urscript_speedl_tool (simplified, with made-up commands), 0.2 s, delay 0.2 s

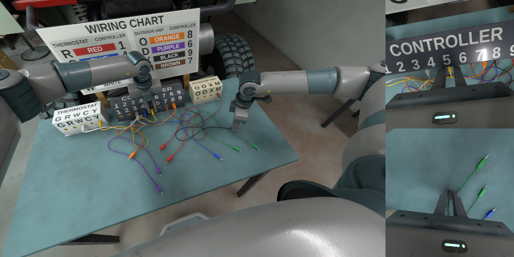R 193 619 438, 0 100 0, -23 0 -97, 18. L -197 586 526, -3 100 9, 95 0 31, 20. Base. Camera 634, 0 82 58, 100 0 0

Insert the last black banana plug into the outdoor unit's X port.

right: speedl(in_tool([-0.020, 0.002, 0.003, 0.00, 0.00, 0.00]), a=5)
right: rq_move(220)
left: speedl(in_tool([-0.048, -0.002, 0.001, 0.02, -0.08, 0.00]), a=5)
left: rq_move(214)
set_base([0.000, 0.000, 0.00])
